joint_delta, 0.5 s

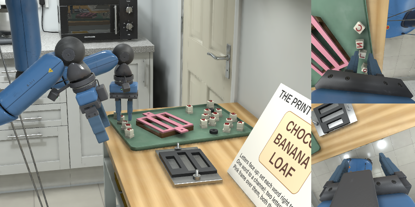R joints -10 -8 138 0 -110 0, 404 -158 177, 34 6 -94, 17 -99 0, 94. L joints 16 -6 115 0 -109 79, 378 300 54, 0 0 -100, -100 -8 0, 28. Torso joints 770. Base. Camera 689 -1404 661, -11 95 -31, 99 12 0

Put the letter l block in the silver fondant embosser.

L507499475500525488500 B500500500
